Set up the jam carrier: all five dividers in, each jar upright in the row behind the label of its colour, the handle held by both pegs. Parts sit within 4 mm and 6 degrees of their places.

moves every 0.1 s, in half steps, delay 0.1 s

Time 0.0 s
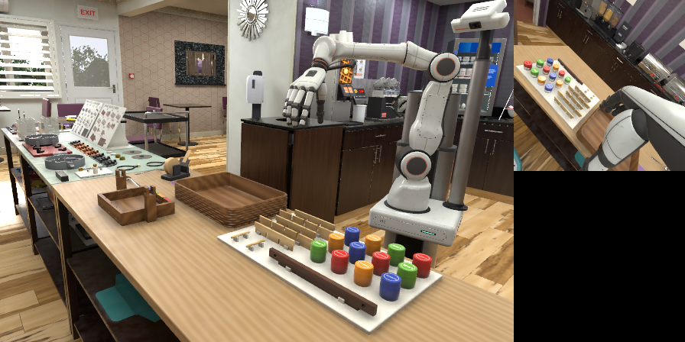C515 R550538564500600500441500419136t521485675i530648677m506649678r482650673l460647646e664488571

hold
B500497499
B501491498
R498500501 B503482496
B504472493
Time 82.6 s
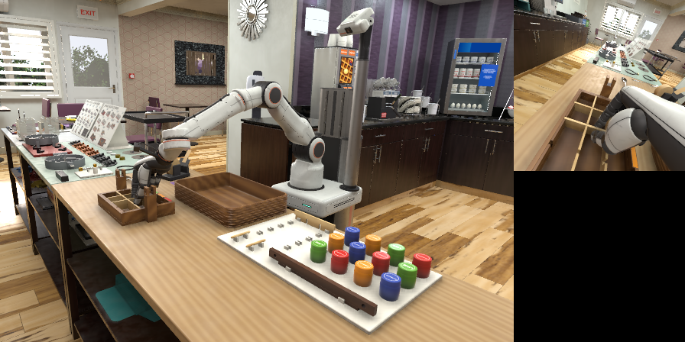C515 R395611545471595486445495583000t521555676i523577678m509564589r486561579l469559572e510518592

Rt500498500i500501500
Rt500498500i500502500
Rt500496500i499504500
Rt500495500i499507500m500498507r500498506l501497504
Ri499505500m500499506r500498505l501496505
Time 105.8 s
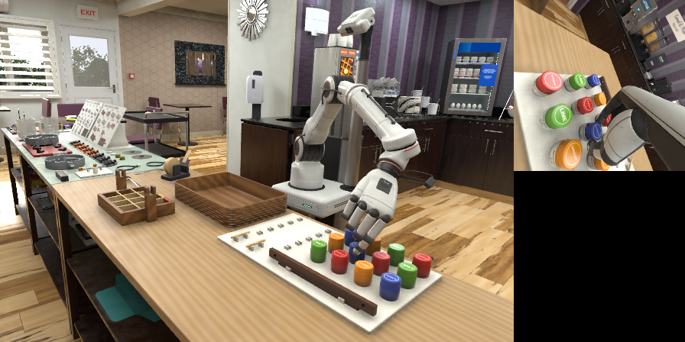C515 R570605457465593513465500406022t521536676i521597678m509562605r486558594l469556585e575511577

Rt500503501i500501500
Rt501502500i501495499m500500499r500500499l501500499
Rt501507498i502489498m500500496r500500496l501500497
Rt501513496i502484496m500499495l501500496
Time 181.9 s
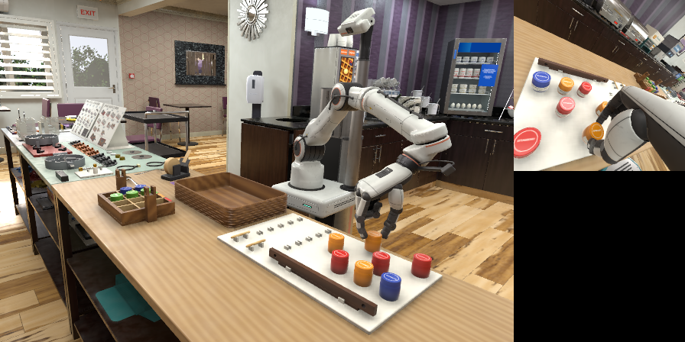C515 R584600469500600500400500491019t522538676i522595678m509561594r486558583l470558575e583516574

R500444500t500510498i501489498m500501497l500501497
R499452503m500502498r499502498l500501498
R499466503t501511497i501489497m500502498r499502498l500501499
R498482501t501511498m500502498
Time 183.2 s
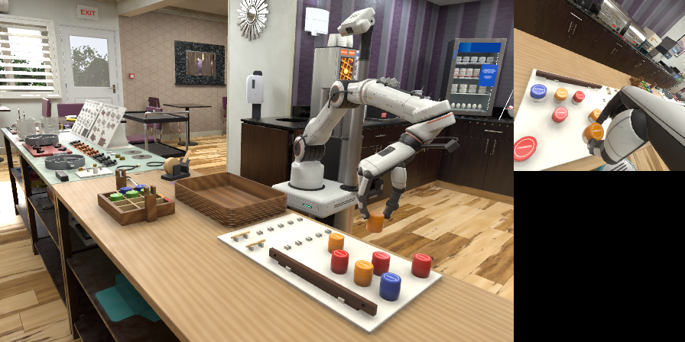C515 R583585469500600500400500491021t521537676i522595678m509564589r486561580l469559572e581513576

R415436529
R393448536
R383468539
R380480541501502502500
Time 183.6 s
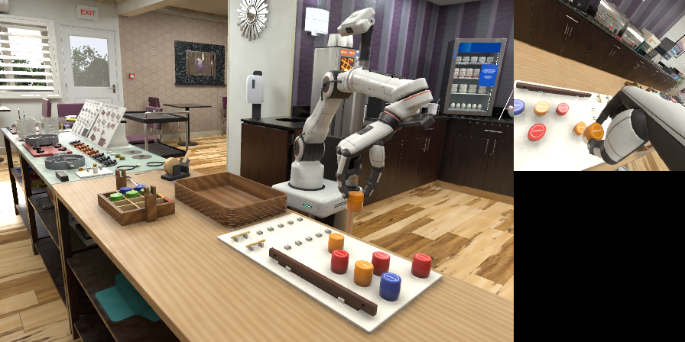C515 R563573476500600500400500491021t521537676i522595678m509564589r486561580l469559572e571503586

R380488541
R380492541
R376496543
R380496541
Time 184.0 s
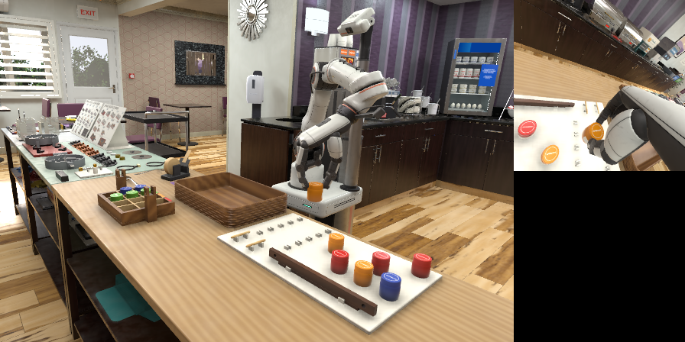C515 R536571484500600500400500491021t521537676i522595678m509564589r486561580l469559572e562497596

R380498541499502503500
R380498541
R376498543499502503500
R380496541
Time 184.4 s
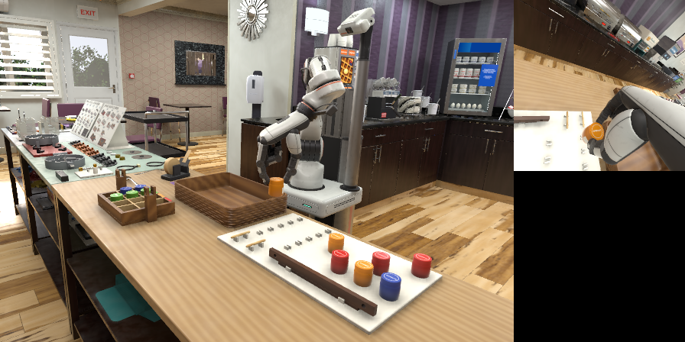C515 R509571492500600500400500492021t521537676i522595678m509564589r486561580l469559572e556494602

R377496541499502503500
R377498541
R378498542499502503500
R380498541499502503500
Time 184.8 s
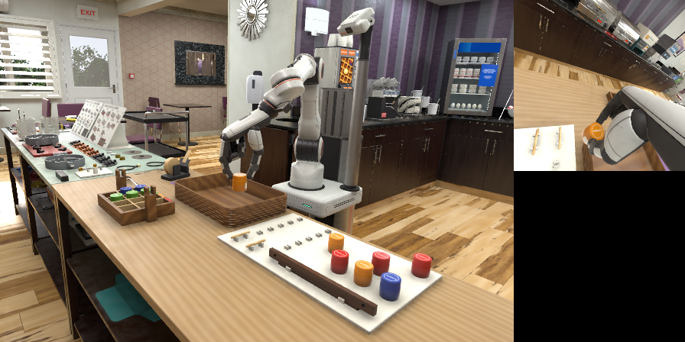C515 R483571501501600500400501493021t521537676i522595678m509564589r486561580l469559572e550494605

R375496542
R380498541499502503500
R378498542
R380498541
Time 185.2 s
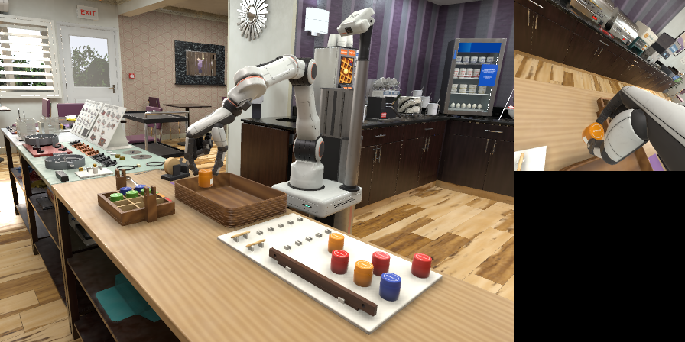C515 R456571510501600501400501494021t521537676i522595678m509564589r486561580l469559572e541496604

R379496539
R379498539499502503500
R377504541
R379508539
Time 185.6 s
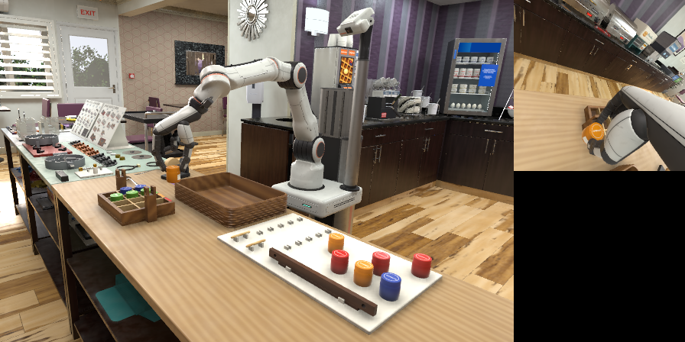C515 R429571518501600501400501494021t521537676i522595678m509564589r486561580l469559572e529501601

R380514538
R382524537498502504500
R391536537
R401548533
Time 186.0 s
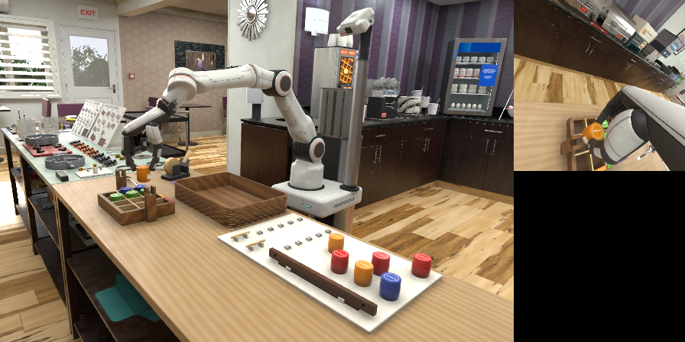C515 R403576526501600501400501495021t521537676i522595678m509564589r486561580l469559572e514511598

R426554525
R453558515
R475550506
R489536502
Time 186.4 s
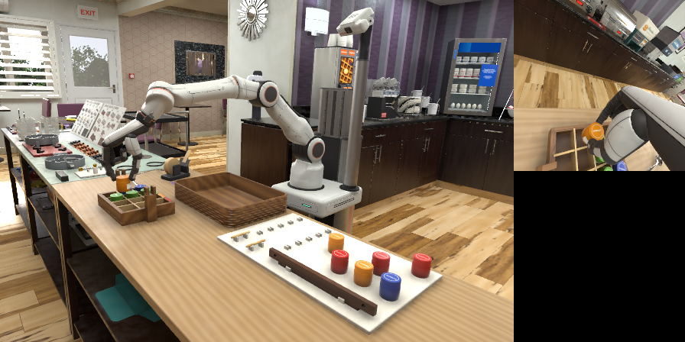C515 R389588531501600501400501495021t521537676i522595678m509564589r486561580l469559572e506519597

R497522499
R502508499
hold
hold
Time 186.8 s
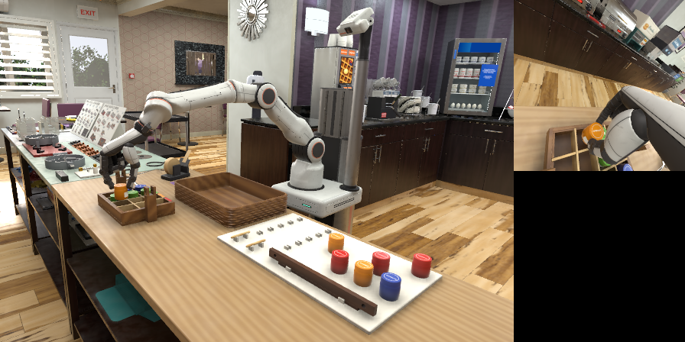C515 R388592531500600500400500495021t521537676i522595678m509564589r486561580l469559572e506519597

hold
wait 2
R503498501
R504498500
hold
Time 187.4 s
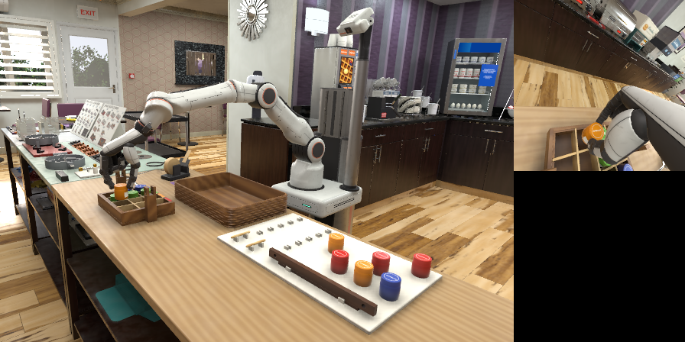C515 R388592531499600500400499495021t521537676i522595678m509564589r486561580l469559572e506519597

hold
hold
R500506504
R501518506
R502532503
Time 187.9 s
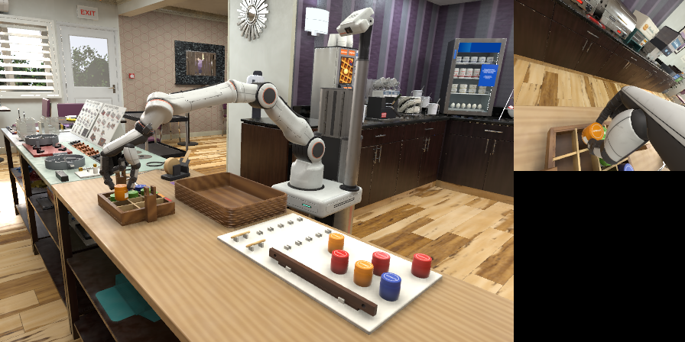C515 R388594531499600500400500495021t521537676i522595678m509564589r486561580l469559572e506519597

R501536502
R501538502
R501530502
R503520501
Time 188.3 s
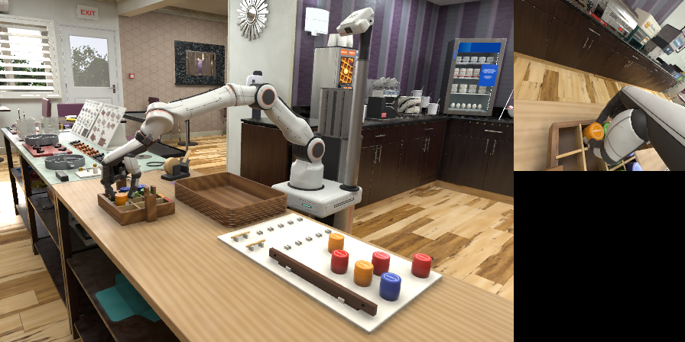C515 R388602531499600500400499495021t521537676i522595678m509564589r486561580l469559572e505520596

R503512501t501510498i501491498
Rt500503499i500497499
Rt500499500i500501500
Rt500499500i500501500
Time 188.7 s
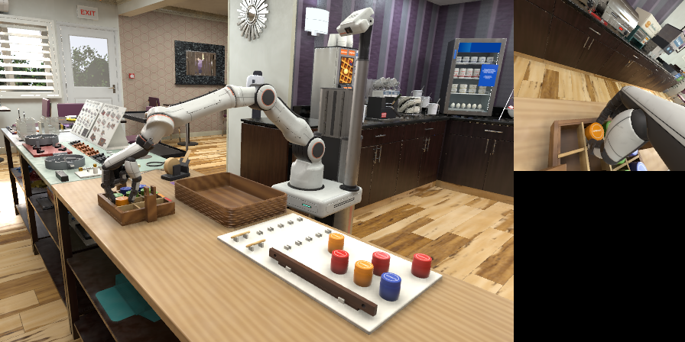C515 R388604531499600500400499495022t521536676i521596678m509564589r486561580l469559572e505520596

Rt500498500i500502500
Rt500498500i500502500
Rt500496500i500504500
Ri500504500
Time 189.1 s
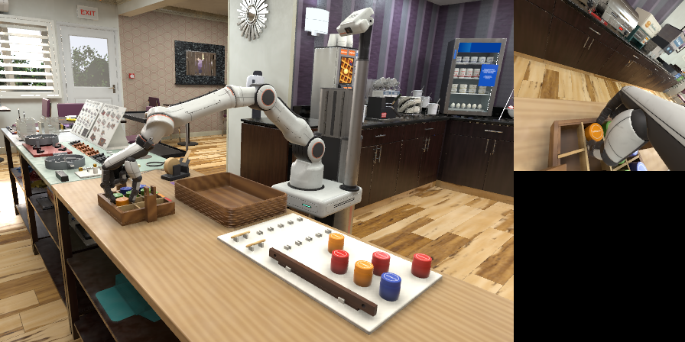C515 R388604531499600500400499495026t521534676i522598678m509564589r486561580l469559572e505520596

Ri500504500
hold
hold
R501498502i500499500
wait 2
R501476502r501500500l499500500
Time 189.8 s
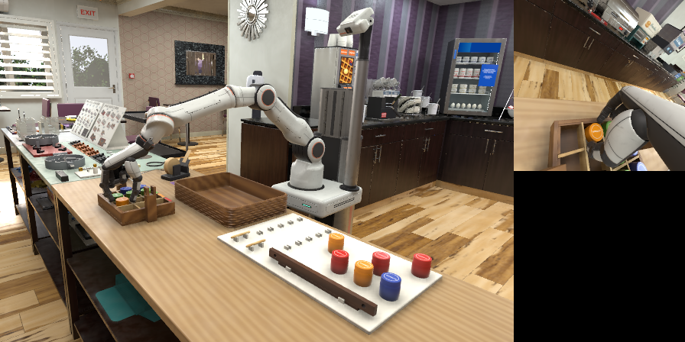C515 R388604531499600500400499495030t521532676i522601678m509564589r486561580l469559572e505520596

R504452500
R518422491500496500500m500498507r500500504l500500503
R539408479500492500500t500498500i500502500m500499508r499499506l502497507
R569414463501490502500m500500508r499498505l503495506
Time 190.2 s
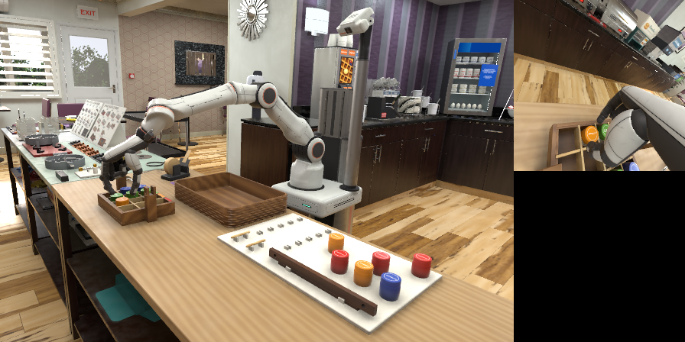C515 R391592530499600500400499493029t521531676i522601678m509562593r486561582l468559574e509516597

R595438448502488499500m500500509r500497509l501498506
R609462440502486499500r500497506l500501504
R614474437501484497500m500500503r500498505l500501504
R615486439501482497500m500500503r500500503
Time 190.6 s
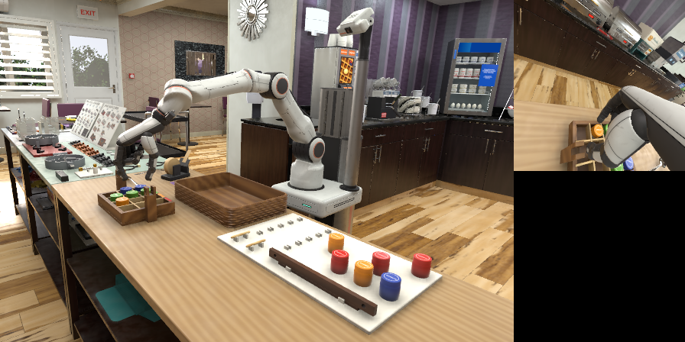C515 R411580518498600500401498484032t521530676i522603678m509562603r486557591l469556582e522506598

R614494437501480497500r500500502
R616498436501480497500l501499501
R616498436501480497500
R617498438501478497500
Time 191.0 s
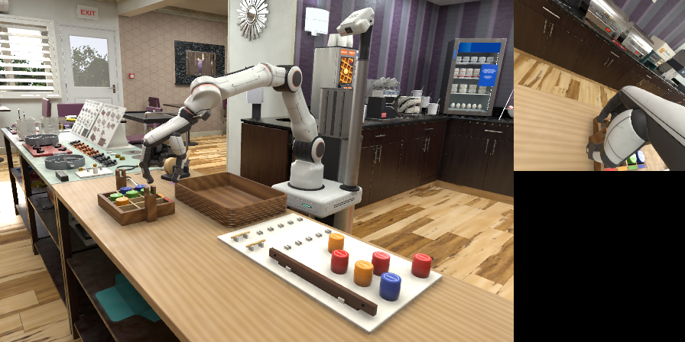C515 R436579504498600501405499470032t521530676i522603678m509562605r486557594l470556584e533501599

R613500440501478497500
R614500437500478496500
R616500436500476496500
R612500438499476498500
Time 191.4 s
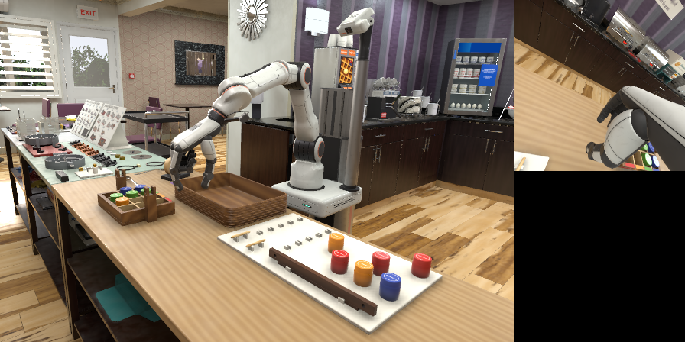C515 R461579490499600501411499454032t521530676i522603678m509562605r486557594l470555584e541498598

R614500437499476498500
R615498439500478496500
R615498439500478496500
R612500438499476498500
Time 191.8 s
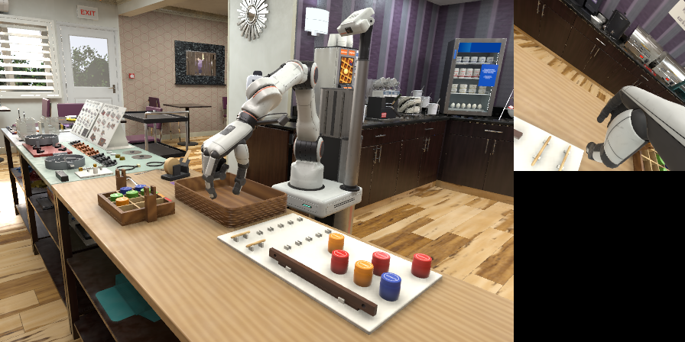C515 R486579476499600502420500440032t521530676i522603678m509562605r486557594l470555584e547499595

R614500437499476498500
R612500438499478498500
R614498437498478497500
R611498441498480497500
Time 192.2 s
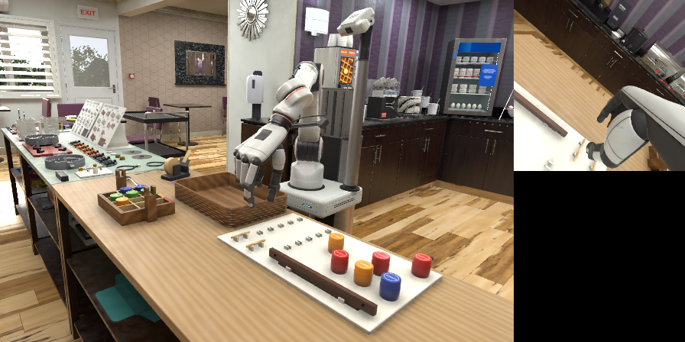C515 R511579462498600502432500427032t521530676i522603678m509562605r486557594l470555584e552501589

R613498440499480498500
R610502439499480498500
R612506438498482497500
R610514439498484497500
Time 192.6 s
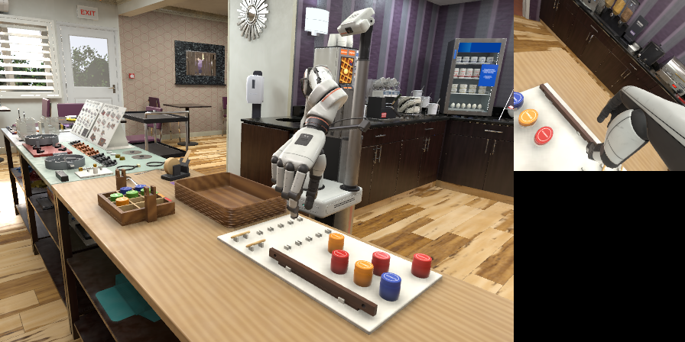C515 R536579449499600502444501417032t521530676i522603678m509562605r486557594l470555584e559507579

R609524440499484498500
R597536447499486498500
R585546455499488498500
R559552466496490498500
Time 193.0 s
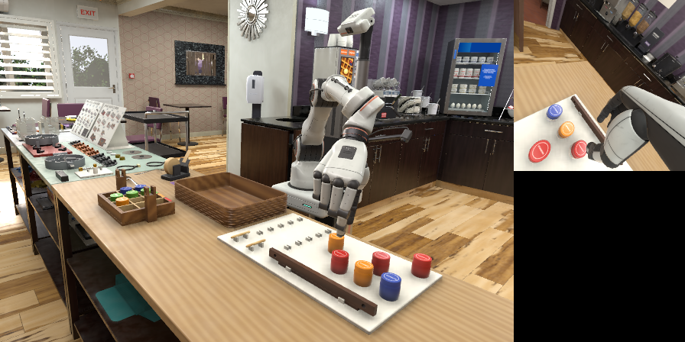C515 R559586436499600503453502412032t521530676i522603678m509562605r486557594l470555584e565518568

R535554481496494498500
R515544493
R502530499497498499500
R497512502
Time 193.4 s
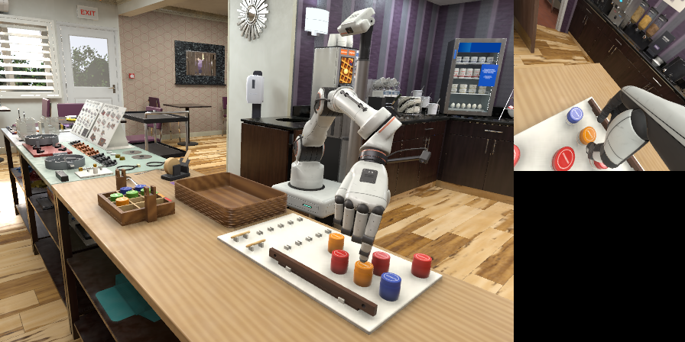C515 R566597432500600502457502410032t521530676i522603678m509562605r486557594l470555584e567521566

R498504504
hold
hold
hold
hold
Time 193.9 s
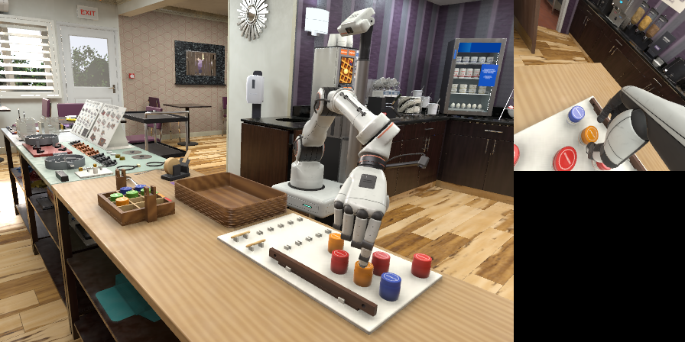C515 R566598432500600501457501410032t521530676i522603678m509562605r486557594l470555584e567521566

R498496504
hold
hold
hold
R500508504
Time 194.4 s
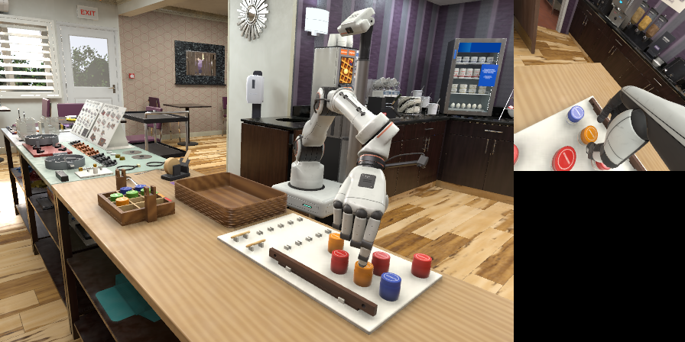C515 R566598432500600501457501410032t521530676i522603678m509562605r486557594l470555584e567521566

R500520504499500498500
R501526502
R501522502497500499500t501502500i500498500
R501516502t501503500
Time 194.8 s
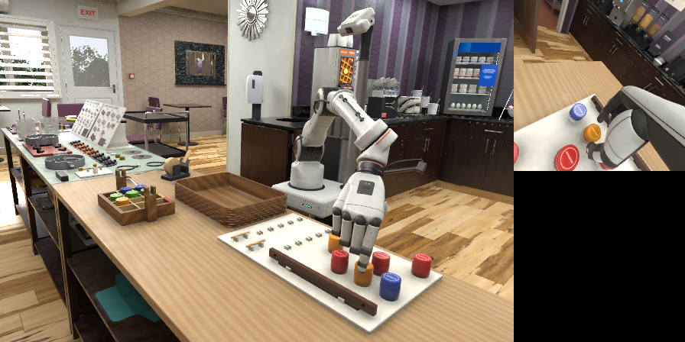C515 R566603432500600501457501410031t521530676i522603678m509562605r486557594l470555584e567521566

R499510503t500501500i500499500
R499504503t500503500i500498500
Rt500506499i500494499m500500496r500501497l500501497
Rt500501500i500499500m499500500r499500500l500500501
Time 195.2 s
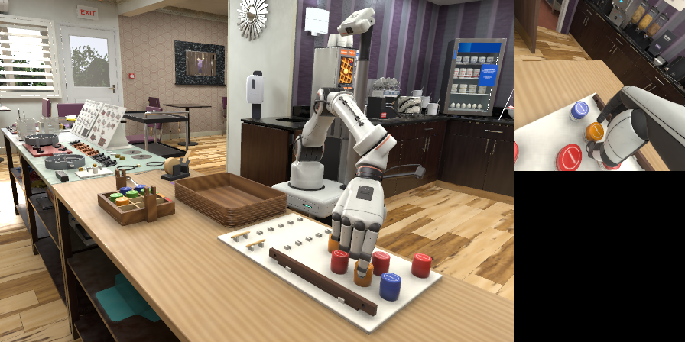C515 R566605432500600500457500410026t522534676i522600678m509562604r486557593l470556583e567521566

Rt500500501i499500500r500500501l500500501
Rt500502501i500498501
Rt500504500m500500501
Rt500505500i500495500
Rt500503499i500497499
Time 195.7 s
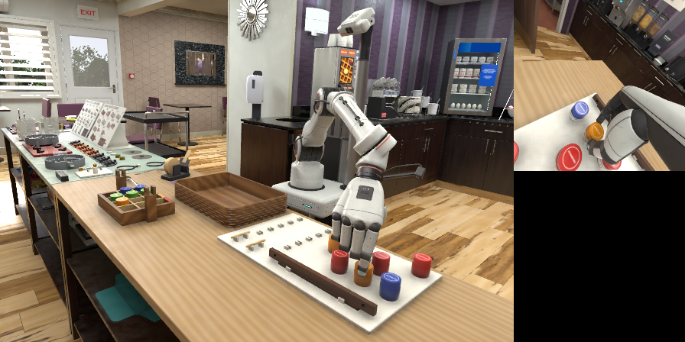C515 R566605432500600500457500410022t522537677i522598678m509562605r486557594l470556584e567521566

Rt500508498i500492498m500500497r500500497l501500498
Rt501514497i501487497m500500495r500500496l501501496
Rt501515497i502486497r500500496
Ri502485497m500500495r500500496l501501496
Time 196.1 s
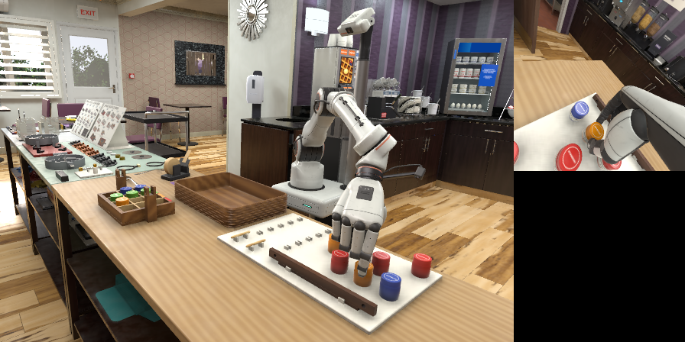C515 R566605432500600500457500410019t522538676i522596678m509562601r486557590l470556581e567521566

R499490503m500500496r500500496l501501497
R499482503m500500496r500500496l500501497
R501468502i501487497m500500496r500501496l500501497
R501458502t500512497i501488497m500500496r499501496l500501497
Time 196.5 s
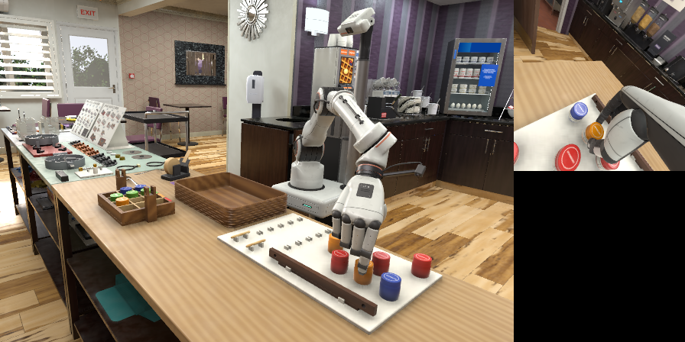C515 R566602432500600500457500410019t522538677i522596678m509562595r486557585l470558577e567521566

R501446502t500511497i501489497m500500496r499501496l500501497
R499442503t500510498m500501496r499501497l500501497
R499450503i501490498r500502497
R499464503t501512497i502488497m500502498
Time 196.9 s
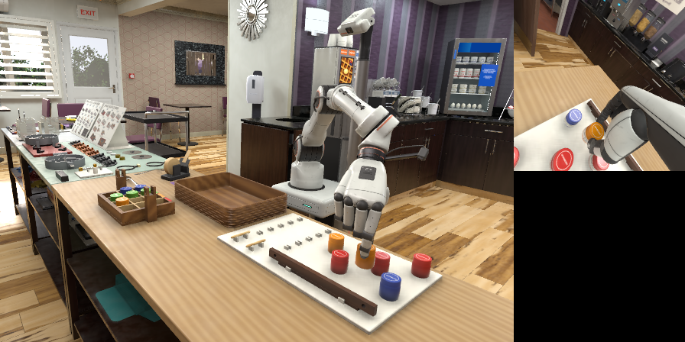C515 R566591432500600500457500410020t521538677i521596678m509563590r486559581l469559573e567519567

Rt501513497r500502499l500500499
R499492503r499502499
Rt500513497i501487497
Rt501514497i502486497
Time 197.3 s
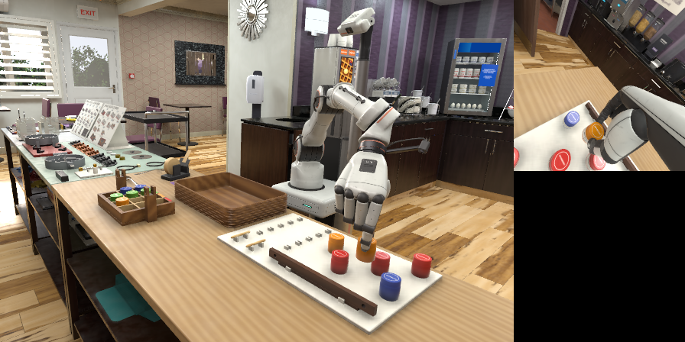C515 R566589432500600500457500410021t522538676i522596678m509564589r485561579l469559572e567519567

R500494504i502486497
R499478506
R491460508500504500500
R465440524500508500500
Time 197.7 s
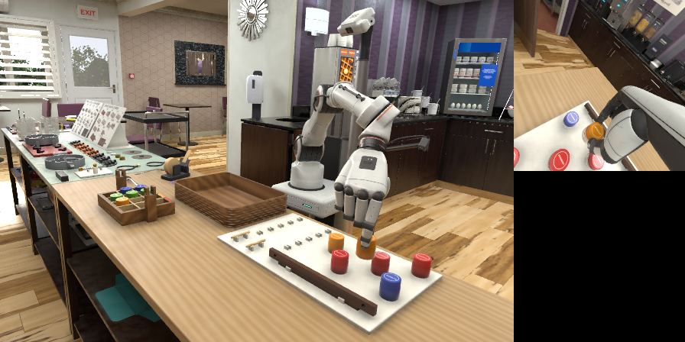C515 R565585433500600500456500410021t522538676i522596678m509564589r485561579l469559572e566518568

R439432542500510500500
R416438559500514500500
R404458566500516500500
R398476570502516499500t500513497i501487497
